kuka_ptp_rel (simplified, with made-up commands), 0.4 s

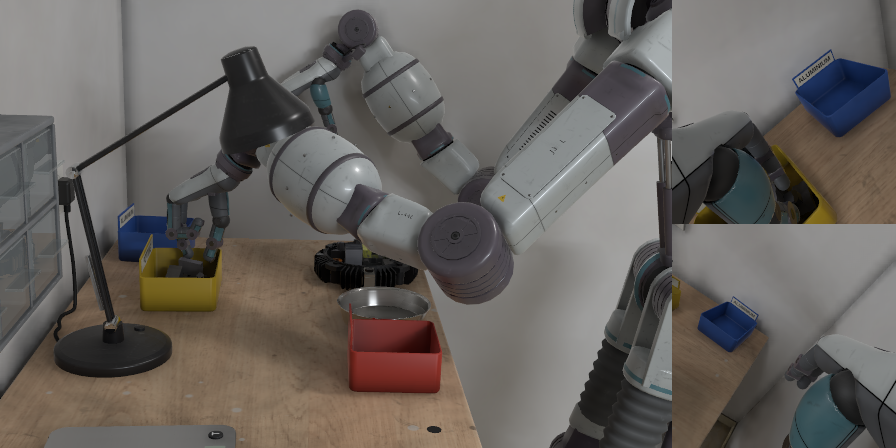R joints 33 11 11 116 17 -107 -9, 645 -321 207, 0 0 -100, 99 10 0, 119, tips 21 -14 152, 30 130 154, 6 130 155. L joints 48 22 -42 91 23 -77 33, 774 67 67, 0 -1 -100, -99 12 -1, 7, tips 21 -38 154, 23 -78 155, 9 -54 93. Torso joints 569. Base. Camera 396 1662 567, 8 -96 -27, -100 -9 3

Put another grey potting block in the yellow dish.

R: PTP_REL {A1 0.09, A2 0.00, A3 -0.04, A4 -0.01, A5 -0.03, A6 -0.02, A7 0.02}
L: PTP_REL {A1 -0.64, A2 3.73, A3 -0.34, A4 8.75, A5 7.05, A6 -2.03, A7 -5.66}
L: GRIP(7.2)
